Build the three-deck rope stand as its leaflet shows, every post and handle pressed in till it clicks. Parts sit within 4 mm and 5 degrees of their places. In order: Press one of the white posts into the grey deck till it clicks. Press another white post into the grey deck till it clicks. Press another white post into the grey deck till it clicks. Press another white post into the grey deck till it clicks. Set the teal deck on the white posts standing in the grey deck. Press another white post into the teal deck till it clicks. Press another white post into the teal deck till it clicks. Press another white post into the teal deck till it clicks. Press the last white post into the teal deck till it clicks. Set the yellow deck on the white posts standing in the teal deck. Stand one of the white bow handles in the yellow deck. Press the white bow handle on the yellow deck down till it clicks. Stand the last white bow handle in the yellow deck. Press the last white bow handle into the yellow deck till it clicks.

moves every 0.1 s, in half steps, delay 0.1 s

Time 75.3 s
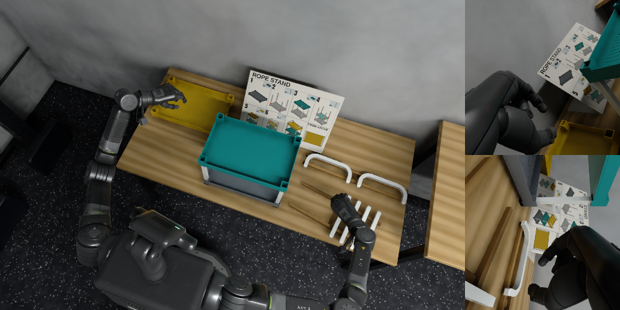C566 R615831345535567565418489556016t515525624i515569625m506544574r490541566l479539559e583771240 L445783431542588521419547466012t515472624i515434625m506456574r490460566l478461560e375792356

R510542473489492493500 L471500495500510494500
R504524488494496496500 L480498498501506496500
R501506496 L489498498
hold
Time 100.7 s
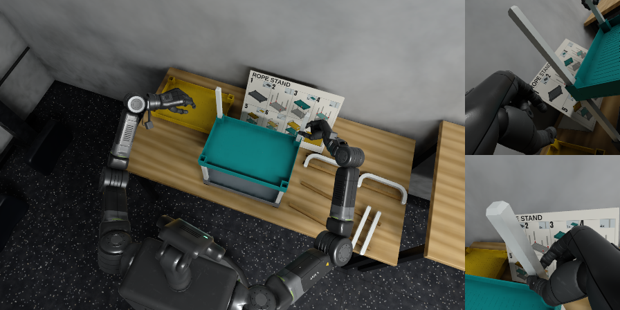C566 R566774397424560526533501594002t522535624i516559625m507545563r490543556l478542551e585779291 L456784425547586517418551472012t515472624i515434625m506456574r490460566l478461560e390792351

hold
R498504501t499520492i504479491
R498500501500500500500t501500500i500499500
Rt500499500i499501500
Rt499499500i498502500
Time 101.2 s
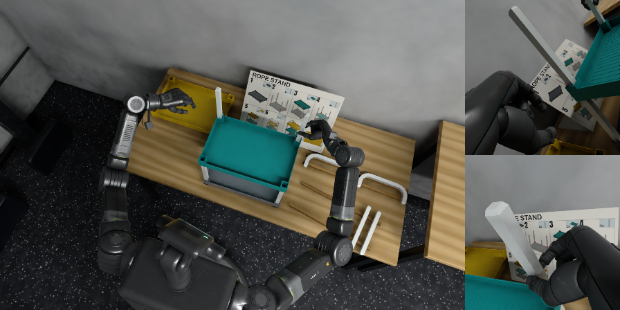C566 R566774397425560526533501594004t522533624i518559625m507545563r490543556l478542551e585779291 L456783425547586517418551472012t515472624i515434625m506456574r490460566l478461560e389792351

R497498497i499502500
R501498496t499499500i499503500
R516496492t497494500i500507500m500499504r500500503l500498503
R534496488t494492500r500499504l500499503
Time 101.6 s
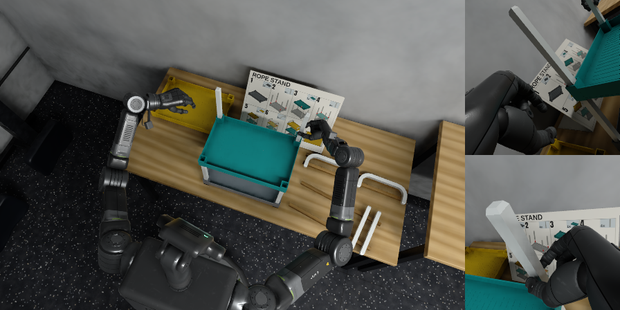C566 R566774397424560526533501594007t522531624i515562625m507545563r490543556l478542551e585779291 L456783425547586517418551472012t515472624i515434625m506456574r490460566l478461560e389792350

R551494482501502497500t495495500i500504500m499499508r500497504l501498506
R557494476502504493500m499499507r500498505l500499503
R541502473507514476500t498500500m500500506r500499505l500500503
R520514472513522459500m500500502r500501503l500500502
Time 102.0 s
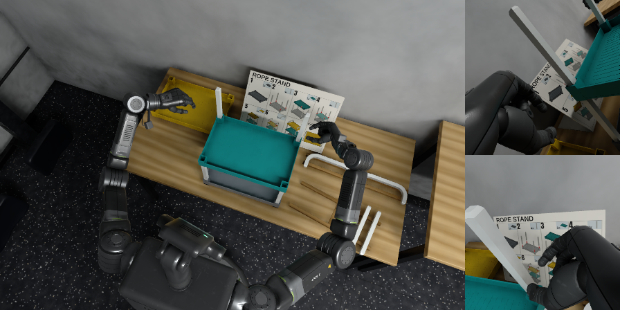C566 R575773394426562527534500594016t516525624i516568625m506543571r490540561l478540556e587778289 L456783425547586517418551472012t515472624i515434625m506456574r490460566l478461560e389792350

R500522470520522448500m500500502r500500502
R496524470525518444500m500500501r500500502l500500501
R505530460527512444500l500500501
R520536448529510443500
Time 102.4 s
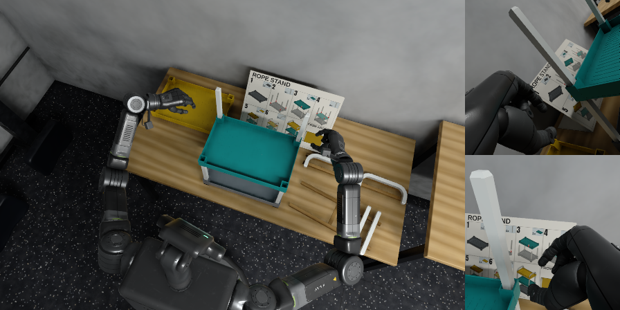C566 R579778389455577545544475586016t515525624i516568625m506543574r490540565l478540558e592782275 L456783425548586517418551472012t515472624i515434625m506456574r490460566l478461560e389792350

R542542432529506443500
R557550420529504443500l501499501e519504374
R567564419526498442500
R564578429519492440500
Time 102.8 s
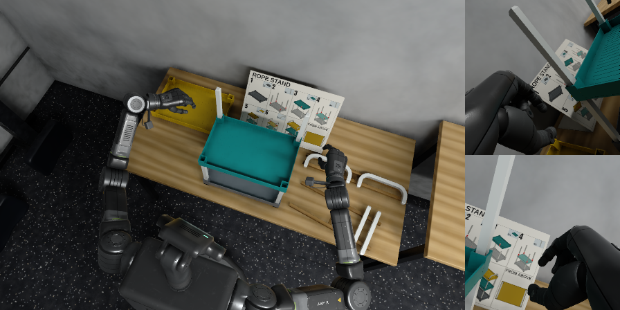C566 R588787377490577563531443576016t515525624i515568625m506543574r490540566l478539559e597785253 L456783425548586517418551472012t515472624i515434625m506456574r490460566l478461560e389792350

R560592443512486438500
R559602451508480438500
R557602457502474440500
R557596457496472442500
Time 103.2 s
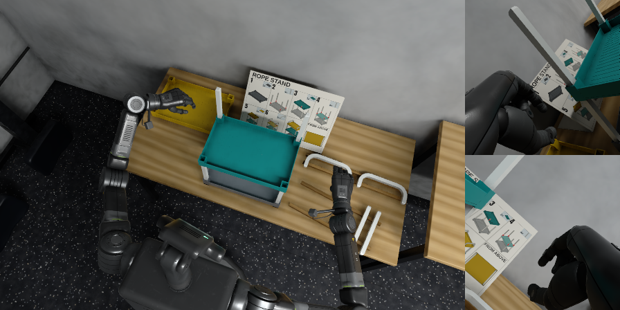C566 R602805365516569571495429570016t515525624i515568625m506543574r490540566l479539560e596786236 L456783425547586517418551472012t515472624i515434625m506456574r490460566l478461560e389792350

R559584450493468445500
R558574443490466446500
R562558436484466448500
R562546429477464453500
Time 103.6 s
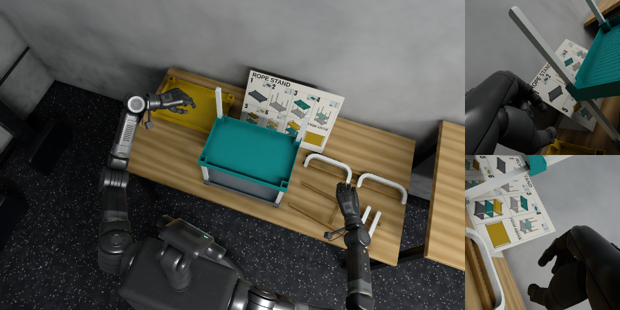C566 R614823355527563573453442567016t515525624i515568625m506543574r490540566l479539560e597782232 L456783425547586517418551472012t515472624i515434625m506456574r490460566l478461560e389792350

R564534422470464458500
R564530418463466462500
R562530418459470468500
R555532427460474476500
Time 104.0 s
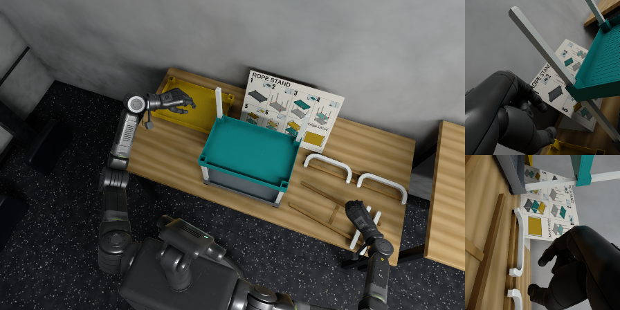C566 R628832339530568567424475559016t515525624i515568625m506543574r490540566l479539560e599773232 L456783425547586517418551472012t515472624i515434625m506456574r490460566l478461560e389792350

R542534445466480482500
R526532465475488490500
R511524483486494496500
R504514492493498498500
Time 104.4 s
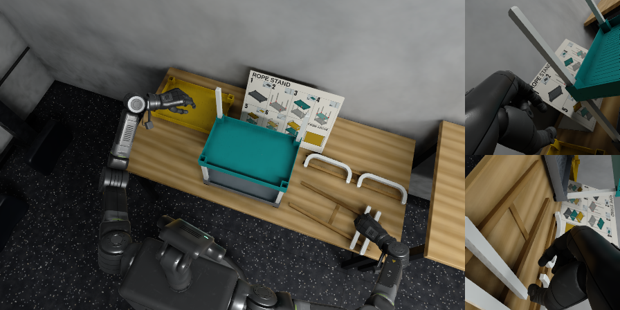C566 R638840327530578554414498550016t515525624i515568625m506543574r490540566l479539560e600773236 L456783425547586517418550472012t515472624i515434625m506456574r490460566l478461560e389792350

R501506497
hold
hold
hold
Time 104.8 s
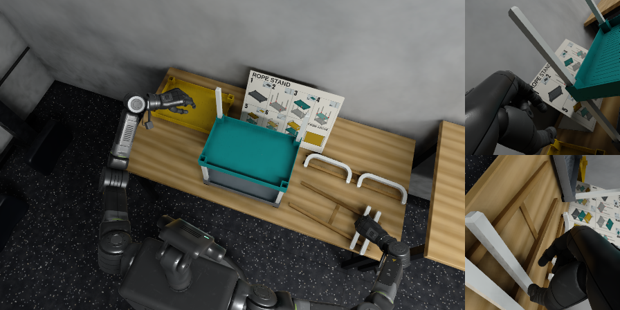C566 R638842326530580552413500550016t515525624i515568625m506543574r490540566l479539560e600774237 L456783425547586517418550472012t515472624i515434625m506456574r490460566l478461560e389792350

hold
R496496499
R494494500
hold
R498496501
hold
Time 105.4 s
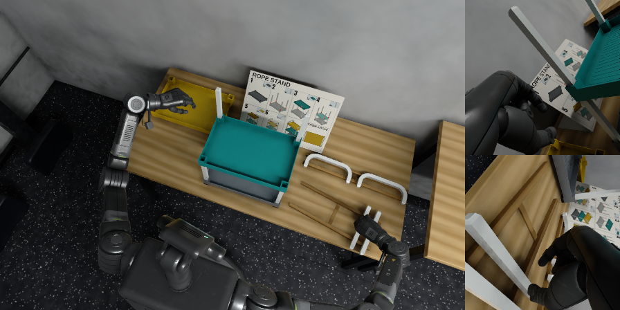C566 R638842326530580552413500550016t515525624i515568625m506543574r490540566l479539560e600773237 L456783425547586517418550472012t515472624i515434625m506456574r490460566l478461560e389792350

hold
hold
R497510499
R496526499
R495542498
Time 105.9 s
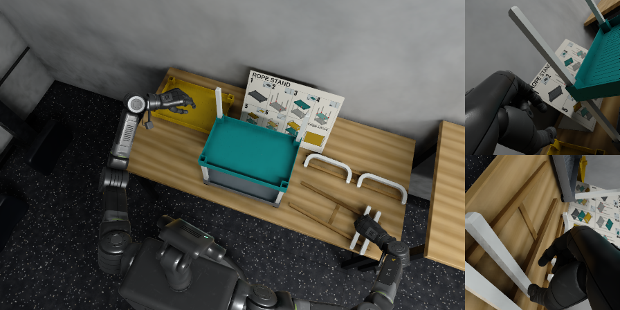C566 R638843326530580552413500550016t515525624i515568625m506543574r490540566l479539560e600774237 L456783425547586517418550472012t515472624i515434625m506456574r490460566l478461560e389792350

R497546499t500502500i500497500
R497538499t500504500i500495500
R499522498i500495500
R499508498t500504500i500495500
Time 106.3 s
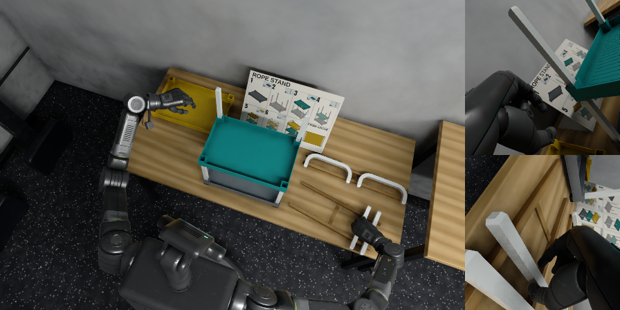C566 R638852326530580552413500550013t515527624i516566626m506543574r490540566l479539560e599779240 L456783425547586517418550472012t515472624i515434625m506456574r490460566l478461560e389792350

Rt500503500i500495500
Rt500503500i500495500
Rt500503500i501494500
Rt500499500i500497500
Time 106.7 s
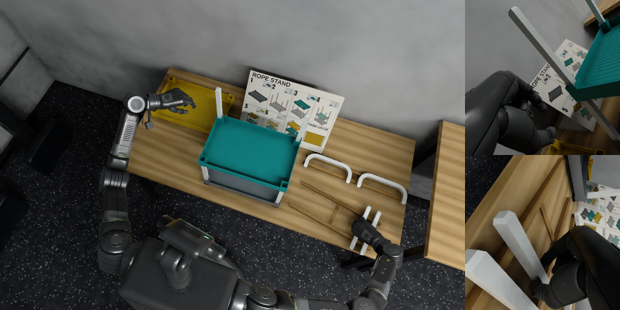C566 R638853326530580552413500550006t515530624i516560626m506543574r490540566l479539560e599780241 L456783425547586517418551472012t515472624i515434625m506456574r490460566l478461560e389792350

R497494499t500504499i501495498r500500499l500500499
R497482499t501509498i501492497m500500497r500500497l500500498
R497468499t501512497i502490496l501500497
R498448501502500499500m500500497r500500497
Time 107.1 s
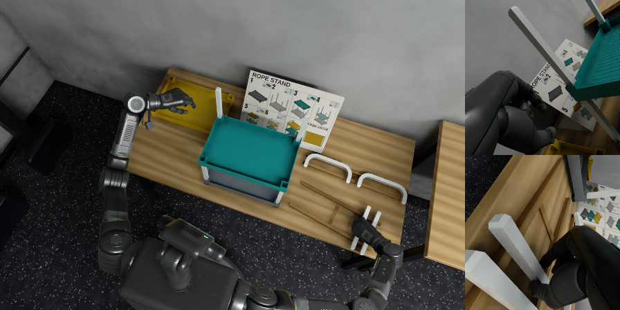C566 R638852326530580552413500550005t515530624i516558625m506543573r490540565l479539559e599779240 L456783425547586517418550472012t515472624i515434625m506456574r490460566l478461560e389792350

R491436503506500504500t501512496i502489496m500500497r500500497l501501497
R468426518517498517500m500500497r500500497
R440422534527496533500t501512497m500500497r500500497l500500498
R421420547535494545500m500500497r500500497l500500498
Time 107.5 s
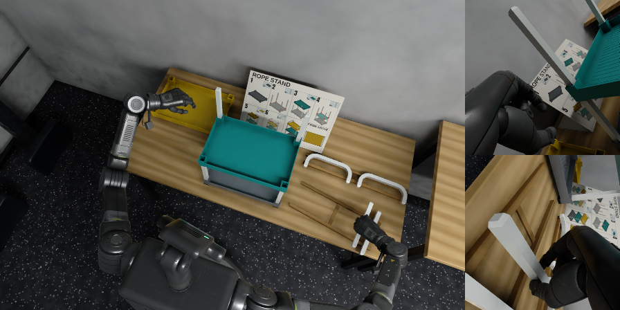C566 R635840328526578556413494549004t515532624i516557625m507543569r491540561l479540555e600774236 L456783425547586517418551472012t515472624i515434625m506456574r490460566l478461560e389792350

R412422552540492552500
R409422554535490551500m500500497r499501498l500501498
R410422551527490546500
R410418547517492543500
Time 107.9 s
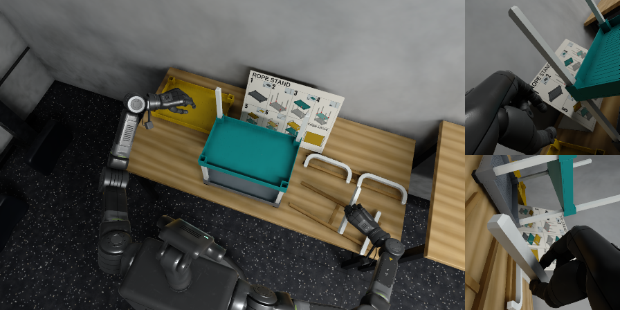C566 R617824339498566575420454539004t515532624i516557625m507544566r490540558l479540553e599776236 L456783425547586517418550472012t515472624i515434625m506456574r490460566l478461560e389792350

R409414543510494539500m500501498r500501499l500501499
R410408540501496534500
R410404538496498531500
R408404535489502529500r500501499
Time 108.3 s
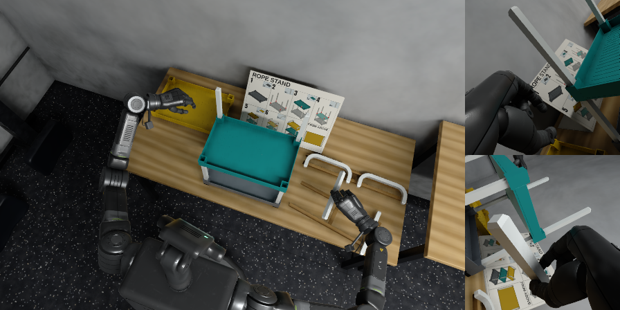C566 R598807349478557579435431531004t515532624i516557625m507545563r490541557l478541552e599776236 L456783425547586517418550472012t515472624i515434625m506456574r490460566l478461560e389792350

R408404533487502528500
R401408533488504526500
R397420532490504527500
R389436533495504529500
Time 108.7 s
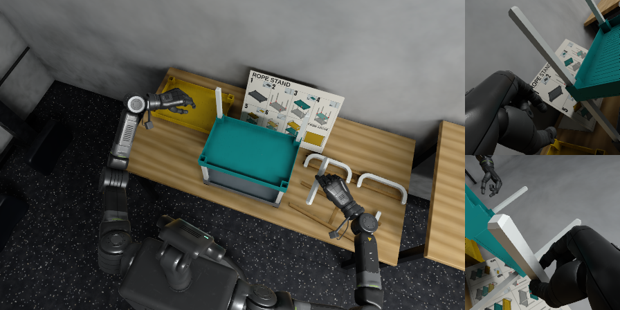C566 R579788356467558575450422538004t515532624i516557625m507545563r490542556l478541551e600772237 L456783425547586517418550472012t515472624i515434625m506456574r490460566l478461560e389792350

R380452534501504532500
R376472533503504533500
R375488531503502533500
R376492527494502532500
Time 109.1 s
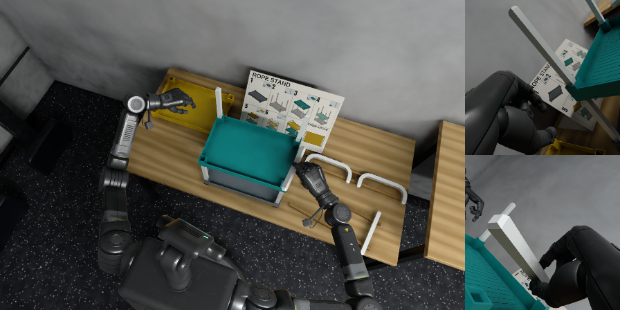C566 R554778363457551575469414541004t515532624i516557625m507545563r490542556l478541551e600777243 L456783425547586517418550472012t515472624i515434625m506456574r490460566l478461560e389792350

R375484525482502532500
R378474520468500530500
R381470519460500531500
R390464518453502529500t502512497i501490497r500501499
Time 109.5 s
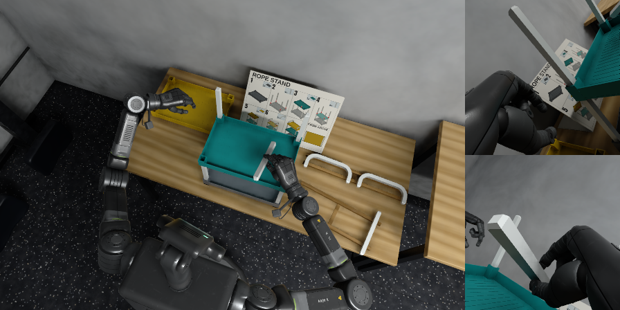C566 R528775369446548569489415551004t515532624i516557625m507545563r490542556l478541551e597784258 L456783425547586517418550472012t515472624i515434625m506456574r490460566l478461560e389792350

R392462517449502529500
R393460515444506528500
R390460513440508530500
R390462512438512528500
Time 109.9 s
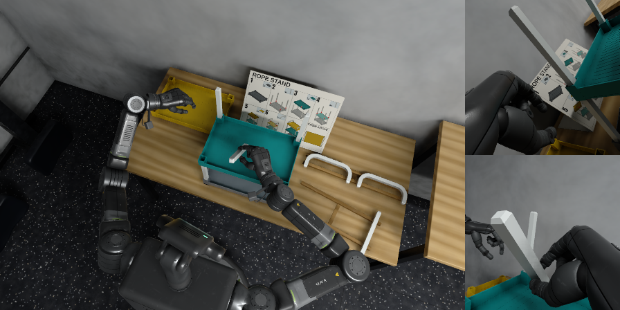C566 R505768372436557551507438578004t516532624i516558626m507545563r490543556l478541551e593774279 L456783425547586517418551472012t515472624i515434625m506456574r490460566l478461560e389792350

R394466512440516528500
R401474509443518524500e418458603
R412482508450518522500e420462586
R436494506465516515500
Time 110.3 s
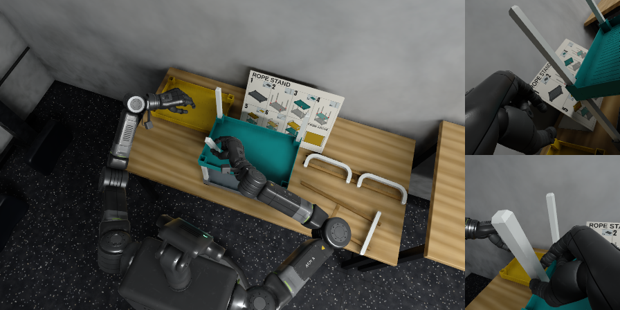C566 R482762374428561532524479595004t516532624i516558626m507545563r490543556l478541551e578766303 L456784425547586517418551472012t515472624i515434625m506456574r490460566l478461560e389792350

R460504501478510510500
R481506500489506506500
R493506498494504502500
hold
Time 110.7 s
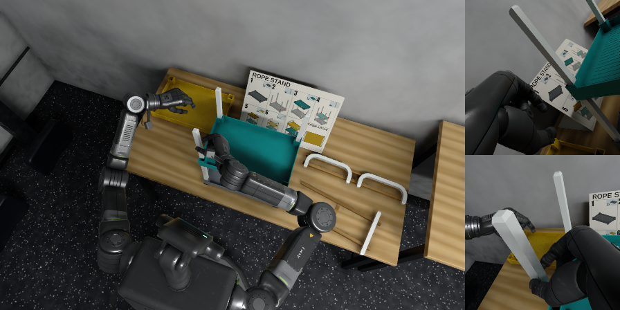C566 R472762375425560527533499594004t516532624i516559626m507545563r490543556l478541551e569763312 L456784425548586517418551472012t515472624i515434625m506456574r490460566l478461560e389792350

hold
hold
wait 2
R503498497
R505498496
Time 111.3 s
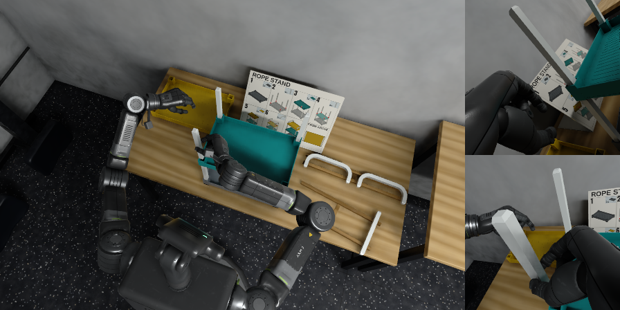C566 R472763375425561527534500594004t516532624i516559626m507545563r490543556l478541551e568763312 L456783425548586517418551472012t515472624i515434625m506456574r490460566l478461560e389792350

hold
hold
hold
R503502497501498504500
R502506495504496505500
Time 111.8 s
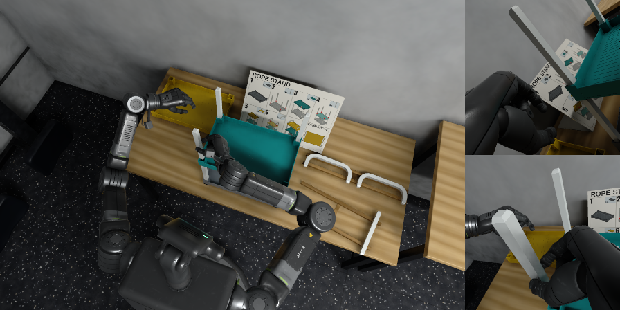C566 R472763375425561527534500594004t516532624i516559626m507545563r490543556l478541551e569763312 L456783425548586517418551472012t515472624i515434625m506456574r490460566l478461560e389792350

R504512494506496504500
R502516495
R503522497
R501526497501500502500
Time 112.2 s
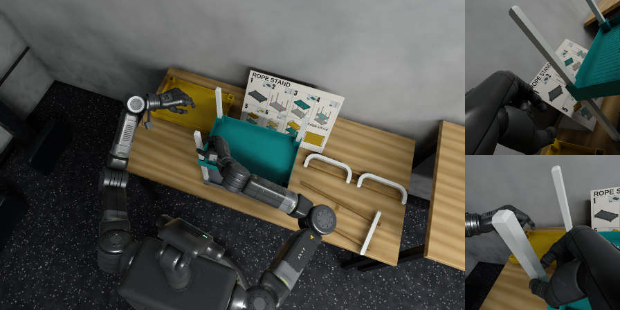C566 R473766375423558526531498595004t516532624i516559626m507545563r490543556l478541551e570767310 L456783425548586517418551472012t515472624i515434625m506456574r490460566l478461560e389792350

R501524497
R501518497
R501508497
hold
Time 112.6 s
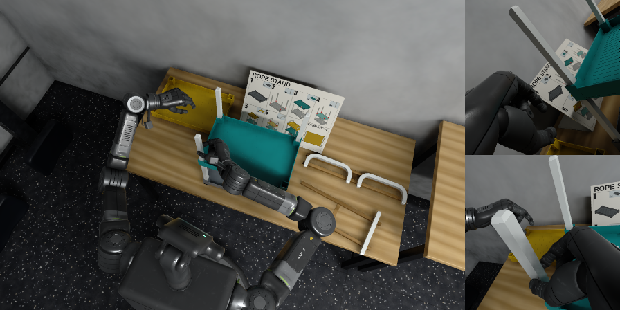C566 R473771375423558527531498595004t516532624i516559626m507545563r490543556l478541551e571771309 L456784425548586517418551472012t515472624i515434625m506456574r490460566l478461560e389792350

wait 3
R501500497
hold
hold
R503514497497500499500t501520492i504479491m500500501r500500501e503502497
